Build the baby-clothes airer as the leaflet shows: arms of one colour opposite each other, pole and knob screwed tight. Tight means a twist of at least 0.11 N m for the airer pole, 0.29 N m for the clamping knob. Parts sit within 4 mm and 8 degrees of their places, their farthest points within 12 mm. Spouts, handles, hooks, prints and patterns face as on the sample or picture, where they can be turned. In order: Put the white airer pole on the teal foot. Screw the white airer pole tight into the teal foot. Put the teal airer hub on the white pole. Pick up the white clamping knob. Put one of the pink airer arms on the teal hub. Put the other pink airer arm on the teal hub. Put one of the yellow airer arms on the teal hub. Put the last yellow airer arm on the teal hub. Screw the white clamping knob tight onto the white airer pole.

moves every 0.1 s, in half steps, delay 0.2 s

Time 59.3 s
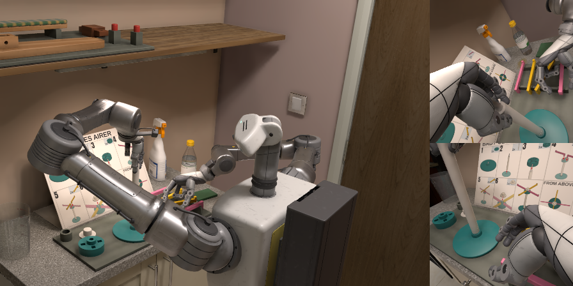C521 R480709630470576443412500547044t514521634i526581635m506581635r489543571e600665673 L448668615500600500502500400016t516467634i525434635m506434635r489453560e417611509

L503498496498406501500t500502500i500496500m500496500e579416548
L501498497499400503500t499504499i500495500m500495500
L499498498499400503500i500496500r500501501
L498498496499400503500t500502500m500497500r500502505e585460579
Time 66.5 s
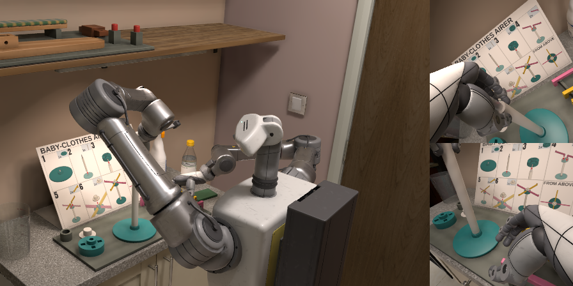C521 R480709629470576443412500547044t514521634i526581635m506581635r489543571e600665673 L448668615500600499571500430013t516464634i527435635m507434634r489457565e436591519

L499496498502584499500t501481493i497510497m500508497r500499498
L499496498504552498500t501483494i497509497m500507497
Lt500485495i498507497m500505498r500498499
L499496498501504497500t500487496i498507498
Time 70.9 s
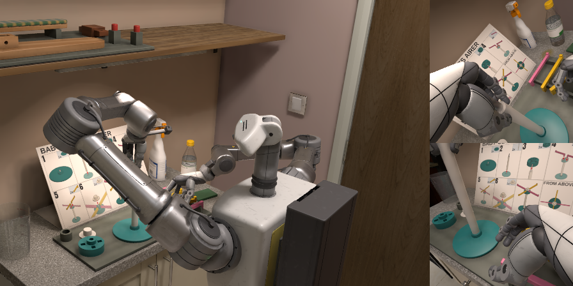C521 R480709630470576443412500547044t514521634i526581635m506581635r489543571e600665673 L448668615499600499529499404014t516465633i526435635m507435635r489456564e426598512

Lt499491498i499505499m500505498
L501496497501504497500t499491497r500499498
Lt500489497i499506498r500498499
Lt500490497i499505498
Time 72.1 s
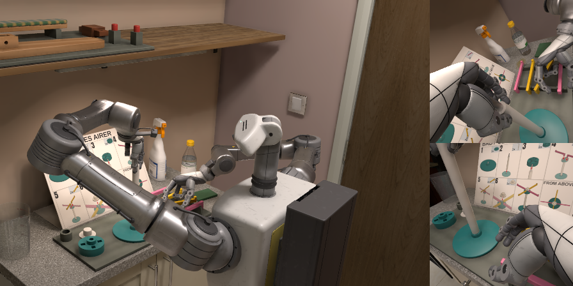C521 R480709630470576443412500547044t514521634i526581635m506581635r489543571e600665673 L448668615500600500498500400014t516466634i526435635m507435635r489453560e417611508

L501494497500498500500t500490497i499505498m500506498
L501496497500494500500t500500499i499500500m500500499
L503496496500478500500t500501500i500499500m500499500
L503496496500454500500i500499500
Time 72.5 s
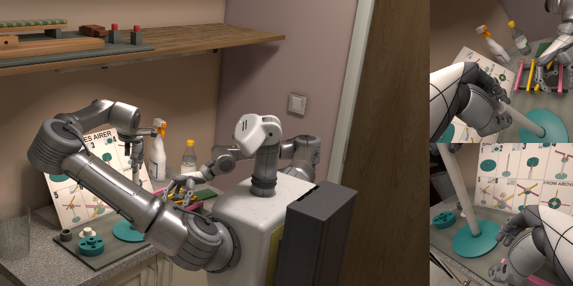C521 R480709630470576443412500547044t514521634i526581635m506581635r489543571e600665673 L448668615500600500499500400015t516466634i526435635m507435636r489453560e417611508

L503496496500430500500t500501500i500499500m500499500e559424525
L503498496498412501500i500498499
L501498497499404503500t499504500i500494500m500495499
L499498498499400503500m500493499r500502505
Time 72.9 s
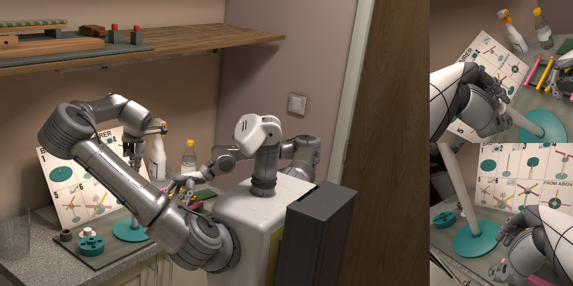C521 R480709629470576443412500547044t514521634i526581635m506581635r489543571e601665673 L448667615501600500535500406019t516468634i526433636m507432636r489453560e424601510

L498498496499400503500m499493498e588450577
L498500496499400503500i499498500m500497500r500501506
L500500496499400503500r500501506
L500500496499400503500m500501501r500501505
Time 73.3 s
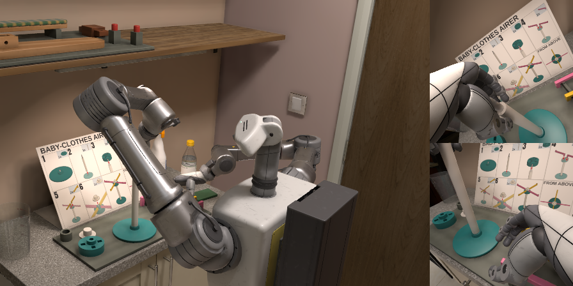C521 R480709630470576443412500547044t514521634i526581635m506581635r489543571e600665673 L448667615501600500587499451029t515472634i526428635m507425634r489455565e440588522

L500500496498400501500m500501500r500502504e562512583
L500500496498400501500m500501500
L500500496498406501500
L501500497498416501500r500500501
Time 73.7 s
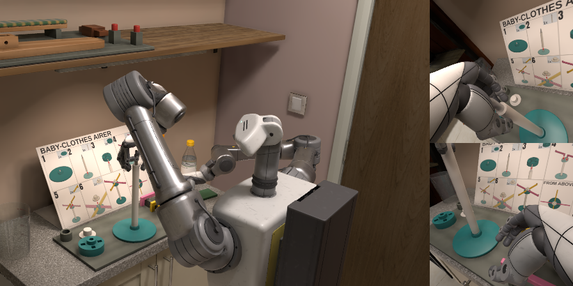C521 R480709630470576443412500547044t514521634i526581635m506581635r489543571e600665673 L448667615500600501598500519029t515472634i525427635m507426635r489456570e454586538

L500500496500440500500
L500500496500470500500
hold
hold
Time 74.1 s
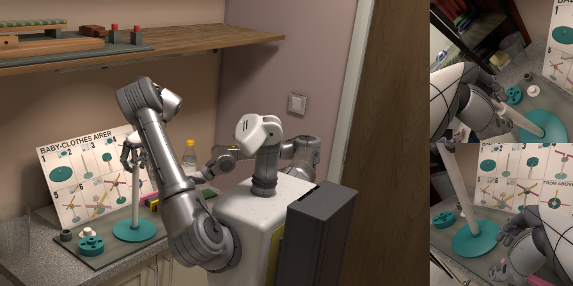C521 R480709630470576443412500547044t514521634i526581635m506581635r489543571e600665673 L448667615500600501576500565029t515472634i525427635m507427635r489457571e459592549

hold
L501498497
hold
L501500497
hold
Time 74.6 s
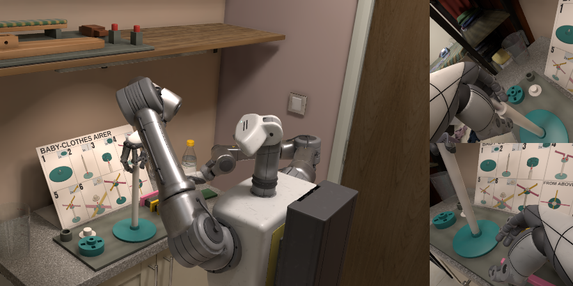C521 R480709630470576443412500547044t514521634i526581635m506581635r489543571e600665673 L448667615500600500575500566029t515472634i525427635m507427635r489457572e459593549

hold
hold
L499498498500504500500t500497500i500503500m500503500
L501498497500508500500t501496500i500505500m500505500
L500498496500512500500
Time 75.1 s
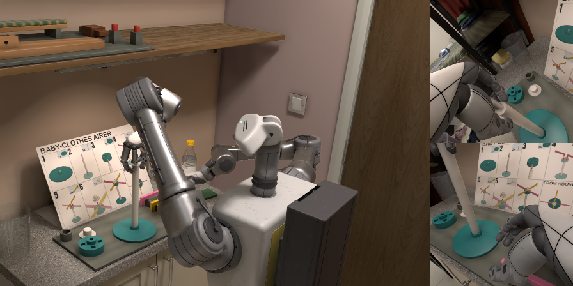C521 R480709630470576443412500547044t514521634i526581635m506581635r489543571e600665673 L448668615500600500576500565029t515472634i525427635m507427635r489457572e459593549

L500498496500520500500t501497500i500505500m500505500
L500498496500542500500t500497500
L501498497500568500500t500501500i501500500m499500500e488474461
L500498496500592500500t501489497i499505498m500504498r500500499
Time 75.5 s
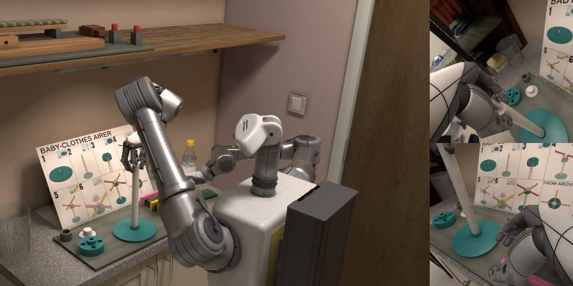C521 R480709630470576443412500547044t514521634i526581635m506581635r489543571e600665673 L448668615500600500586500551019t516468634i525433635m507433635r489457572e458591547

L500498496502606499500t503474490i498512495m499512494r500500497
L500498496502612499500t505461481i497519492m499519490e438488417
L500498496502614499500t504462481i497519492r500500497
L500496496500614500500t504462481i497519492m500518491r500500497
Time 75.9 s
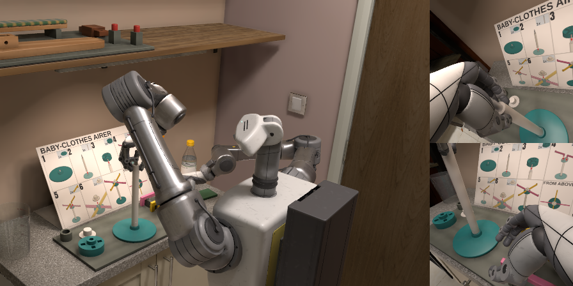C521 R481709630470576443412500547044t514521634i526581635m506581635r489543571e600665673 L448668615500600500600500493014t516465633i525435634m506434634r489457570e453586537

L498496496500614500500t504463482r500500497e404544416
L498496496501616497500t503466484i497518493m500517492r500500497
L498496496501614497500t503470487i497515495m499515493r500499497
L496496497503602496500t502475490i497512496m500513495r500499497
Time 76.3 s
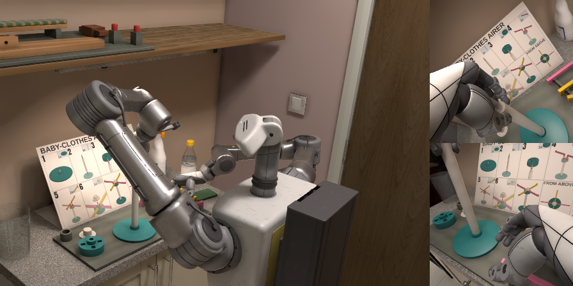C521 R480709630470576443412500547044t514521634i526581635m506581635r489543571e600665673 L448668615499600499564500423013t516464633i526436634m507434634r489457566e437590520

L497496499503584496500t501479492i498510497m501510496r500499497e430592474
L497496499503550496500t500482494i498508497m501508496r500499497
L499496498502520499500t500485496i498506498m500507497
Lt500488496i498505498m500506497r500499498
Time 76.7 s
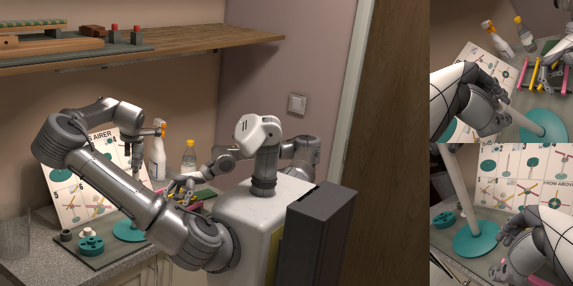C521 R480709630470576443412500547044t514521634i526581635m506581635r489543571e601665673 L448668615499600500502500400014t516465633i526436635m506435635r489455562e419607509

Lt500488497m500505498r500498499
Lt500491497i499504499m500504498r500499500
L499498498499494498500t500497500i500501500m500501500
L499498498499488498500t500499500i501500500m500499500r500501501
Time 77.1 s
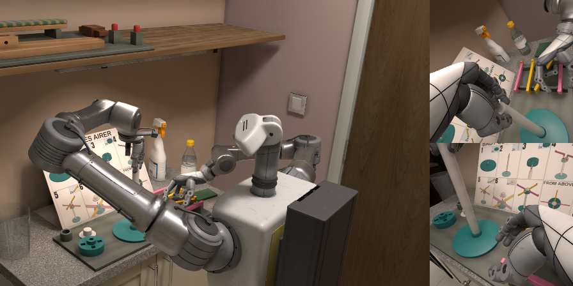C521 R480709630470576443412500547044t514521634i526581635m506581635r489543571e601665673 L448668615499600500498500400015t516466634i525435635m506434635r489454560e418610509

L499498498500466500500t500501500i500499500
L499500498500442500500m500499500r500501500
L501498497500420500500i499499500m500499500
L503498496500408500500t500502500i500497500m500497500e583416548
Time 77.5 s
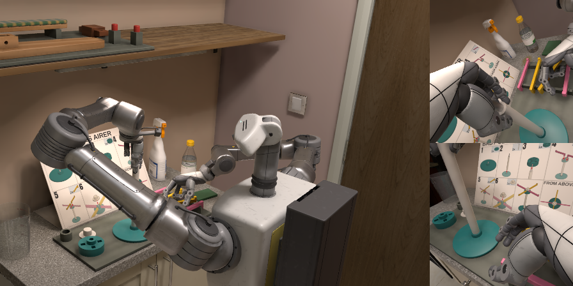C521 R480709630470576443412500547044t514521634i526581635m506581635r489543571e600665673 L448668615500600500514500401018t515468634i526434635m506433635r489454561e420607509

L501498497501400502500t499505500i500494500m500494500r500501503
L501498497499400503500r500501506
L499498498499400503500t500502500i500496500r500502508
L499498498499400503500r500501506e583478584
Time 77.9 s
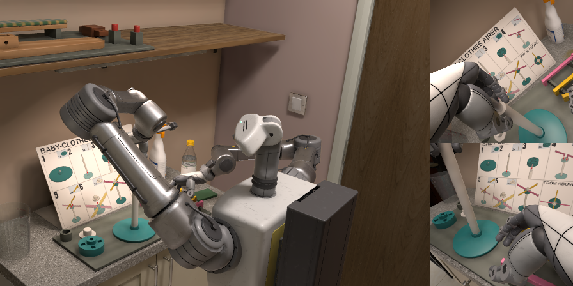C521 R480709630470576443412500547044t514521634i526581635m506581635r489543571e600665673 L448668615501600501571500430025t515471634i526430635m507429635r489455562e434591517

L501498497499400503500r500500504
L503498496498400501500r500500503
L503500496498400501500
L502502495498402501500e545530578
